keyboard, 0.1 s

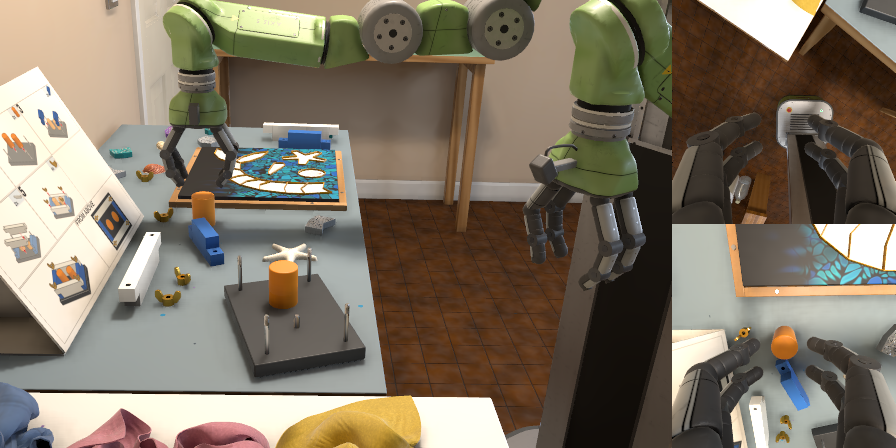R -216 410 1115, 0 100 0, 100 0 4, 52, tips 19 -34 147, 18 34 147, -18 34 146, -18 -34 146. L 279 344 694, 0 100 0, -53 0 85, 51, tips 18 34 147, 18 -34 147, -18 -34 147, -18 34 147. Base. Camera 500, 1 40 91, 100 -3 0

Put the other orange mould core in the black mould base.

R> f7 x5 thumb 0 4 0 index 0 -4 1 middle 0 -4 0 ring 0 4 0
